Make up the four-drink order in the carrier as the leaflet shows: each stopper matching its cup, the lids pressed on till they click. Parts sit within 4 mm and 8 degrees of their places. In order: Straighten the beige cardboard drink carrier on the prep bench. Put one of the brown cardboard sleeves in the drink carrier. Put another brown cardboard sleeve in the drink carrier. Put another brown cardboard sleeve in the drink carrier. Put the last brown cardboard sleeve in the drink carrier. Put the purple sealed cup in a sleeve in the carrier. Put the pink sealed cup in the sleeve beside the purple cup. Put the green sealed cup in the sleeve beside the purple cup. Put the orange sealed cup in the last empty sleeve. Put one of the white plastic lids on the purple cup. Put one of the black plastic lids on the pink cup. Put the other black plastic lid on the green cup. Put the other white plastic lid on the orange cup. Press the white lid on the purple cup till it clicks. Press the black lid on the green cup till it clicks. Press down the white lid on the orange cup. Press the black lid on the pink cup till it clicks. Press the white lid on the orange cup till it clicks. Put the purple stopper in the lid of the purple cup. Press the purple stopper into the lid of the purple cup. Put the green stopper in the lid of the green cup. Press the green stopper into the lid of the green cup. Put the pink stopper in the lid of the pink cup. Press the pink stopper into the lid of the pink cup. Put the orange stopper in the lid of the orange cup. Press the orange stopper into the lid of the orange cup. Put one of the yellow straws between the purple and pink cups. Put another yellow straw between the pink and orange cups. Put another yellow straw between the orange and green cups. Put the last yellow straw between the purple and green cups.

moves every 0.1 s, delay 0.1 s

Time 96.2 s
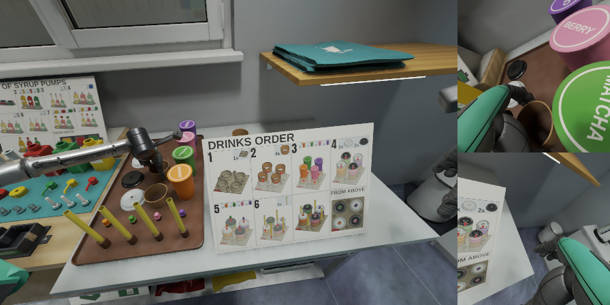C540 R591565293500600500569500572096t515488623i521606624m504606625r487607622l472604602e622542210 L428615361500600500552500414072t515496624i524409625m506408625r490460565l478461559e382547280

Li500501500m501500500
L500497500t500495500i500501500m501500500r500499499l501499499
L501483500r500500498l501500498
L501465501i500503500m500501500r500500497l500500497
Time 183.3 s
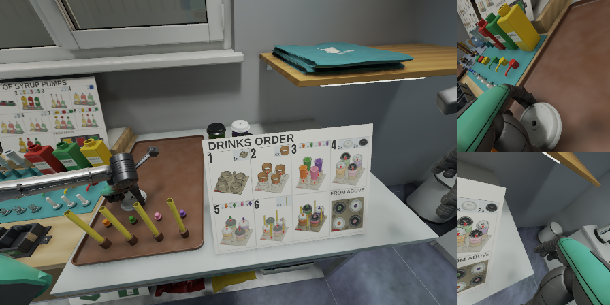C540 R591565294500600500569500572096t515488623i521606624m504606625r487607622l472604602e622542210 L412620333500600500590500456073t515496624i523408625m507407625r490459564l479461558e375543268

L507488504t500494500i500504500r500500497
L516476509500502500500r500500497l500499498
L527471515500508500500t500493500
L534473518500514500500r500499498l500499498
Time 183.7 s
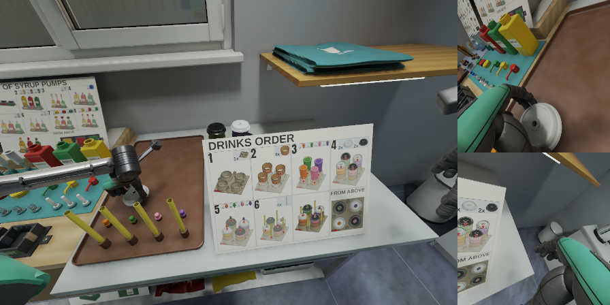C540 R591565294501600500569499572096t515488623i521606624m504606625r487607622l472604602e623542210 L416614335500600500589500454072t515496624i524409625m507409625r490460561l479460555e376543269

L534477519500518500500
L530480517500519500500e507499514
L527482515500519500500e506498511
L525482514500519500500
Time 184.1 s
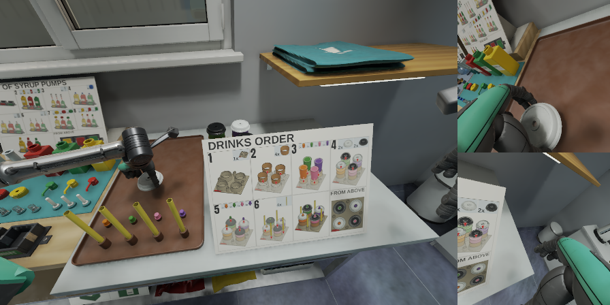C540 R591565294501600500569500572096t515488623i521606624m504606625r487607622l472604602e622542210 L429605342500600500575500434072t515496624i524409625m507409625r490459559l478459553e379545276

L523485512500519500500
L522486512501519500500
L522486512501519500500
L522486513500519499500
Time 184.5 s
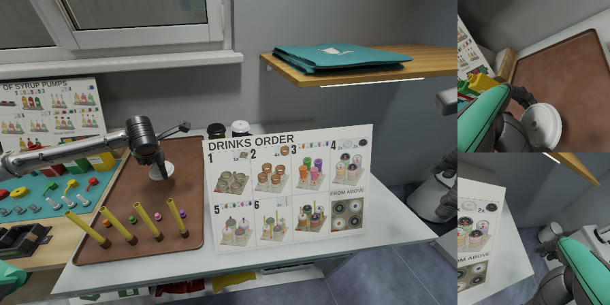C540 R592565294501600500569500572096t515488623i521606624m504606625r487607622l472604602e622542210 L439599348500600500554500416072t515496624i524409625m507409625r490459559l478459553e381545279

L521487512500519499500
L521487511500519500500
L520487511500519500500
L520487512501519500500
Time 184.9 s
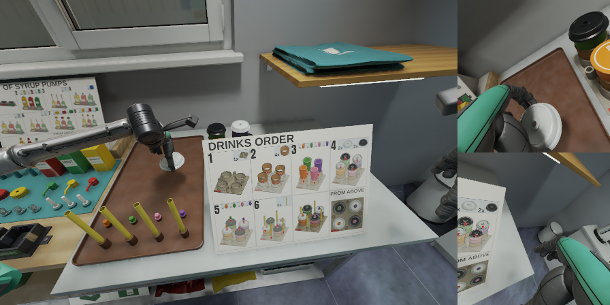C540 R592565294501600500569500572096t515488623i521606624m504606625r487607622l472604602e622542210 L448594353500600500530500405072t515496624i524409625m507409625r490459559l478459553e383545282

L521488512501519499500
L521488511500519500500
L521487512500519500500
L522487512500519500500
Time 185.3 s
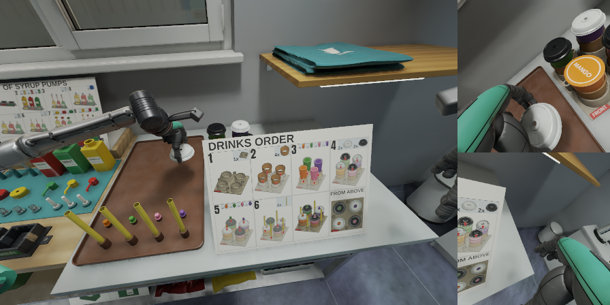C540 R592565294501600500569499572096t515488623i521606624m504606625r487607622l472604602e622542210 L457589357499600500503500400072t515496624i524409625m507409625r490459559l478459553e386545285

L523487513500519499500e508496511
L524487513500519499500
L525486514501519499500t501493501
L527485514501520500500
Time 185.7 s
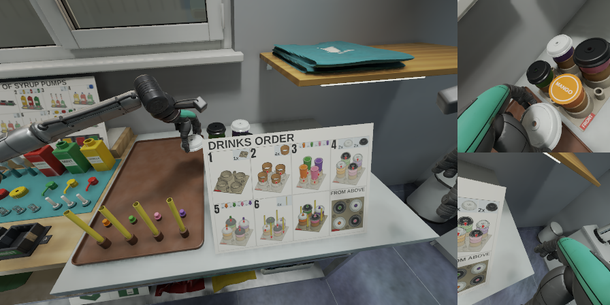C540 R591565294500600500569500572096t515488623i521606624m504606625r487607622l472604602e622542210 L466583362500600499476499403072t515496624i524409625m507409625r490459559l478459553e390544290

L529485516500519500500
L533484518500518500500
L533488518500514499500
L530494516500508499500
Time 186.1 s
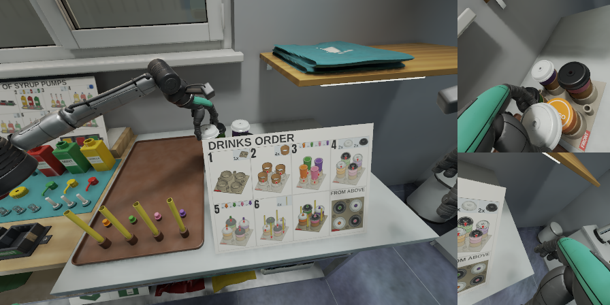C540 R591565294501600500569499572096t515488623i521606624m504606625r487607622l472604602e622542210 L479577369500600500451500413072t516496625i524409625m507409625r490459559l478459553e398544298

L518498510501503500500
L507499503501501500500
hold
L499500499
